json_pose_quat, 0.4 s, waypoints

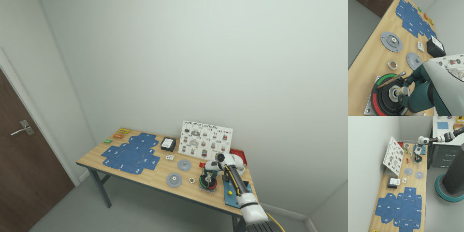R 526 -354 889, 5 -3 -100, 69 72 1, 6, tips 15 33 124, 15 62 125, 7 45 62, -10 43 56, -22 42 51. Base. Head -12 27. Camera 81 -24 1592, 87 -18 -46, -21 -98 0
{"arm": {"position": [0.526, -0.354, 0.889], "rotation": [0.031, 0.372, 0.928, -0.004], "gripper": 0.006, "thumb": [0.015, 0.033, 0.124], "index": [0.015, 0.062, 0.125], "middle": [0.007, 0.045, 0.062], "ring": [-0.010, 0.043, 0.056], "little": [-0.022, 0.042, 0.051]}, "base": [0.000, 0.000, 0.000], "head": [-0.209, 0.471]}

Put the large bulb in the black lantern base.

{"arm": {"position": [0.526, -0.354, 0.879], "rotation": [0.030, 0.372, 0.928, -0.003], "gripper": 0.000, "thumb": [0.015, 0.042, 0.122], "index": [0.016, 0.053, 0.123], "little": [-0.021, 0.041, 0.051]}}
